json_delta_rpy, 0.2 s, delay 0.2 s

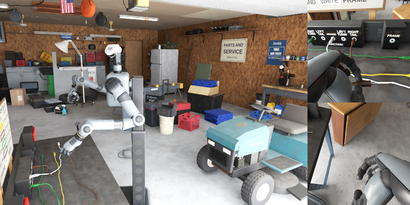R 471 -256 1126, -41 21 -89, 91 -1 -43, 11, tips 17 27 107, 26 65 109, 6 44 75, -13 40 67. L 352 433 951, 30 -39 -87, -64 -76 12, 0, tips 16 -33 108, 25 -55 109, 6 -45 63, -14 -42 56. Base. Camera -84 1728 1597, -9 -97 -24, -100 9 1

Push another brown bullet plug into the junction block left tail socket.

{"left": {"position": {"x": 0.8, "y": 18.4, "z": 8.2}, "rotation": {"roll": -0.5, "pitch": -0.9, "yaw": 7.9}, "thumb": {"thumb_x": -0.1, "thumb_y": 2.0, "thumb_z": 1.0}, "index": {"index_x": 0.0, "index_y": -1.9, "index_z": 1.0}}}
